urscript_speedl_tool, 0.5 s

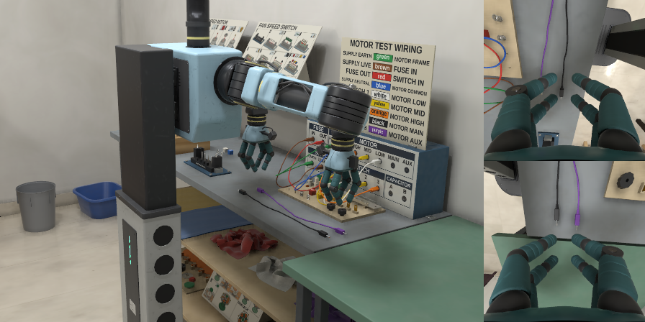R 265 516 1467, 0 100 0, 81 0 59, 20, tips 18 -18 131, 19 18 131, -19 18 131, -19 -18 131. L 48 517 1766, 0 100 0, -81 0 -59, 20, tips 19 18 131, 19 -18 131, -19 -18 131, -19 18 131. Base. Camera 1437, 0 27 96, 100 -1 0

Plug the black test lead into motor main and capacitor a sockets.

speedl(in_tool([0.006, 0.000, -0.002, 0.00, 0.00, 0.00]), a=5) # right
rq_move(209) # right
set_thumb([0.000, 0.000, 0.000]) # right
set_index([0.000, 0.000, 0.000]) # right
set_middle([0.000, 0.000, 0.000]) # right
set_ring([0.000, 0.000, 0.000]) # right
speedl(in_tool([-0.006, 0.001, 0.000, 0.00, 0.00, 0.00]), a=5) # left
rq_move(209) # left
set_thumb([0.000, 0.000, 0.000]) # left
set_index([0.000, 0.000, 0.000]) # left
set_middle([0.000, 0.000, 0.000]) # left
set_ring([0.000, 0.000, 0.000]) # left
set_base([-0.012, 0.142, -0.121])
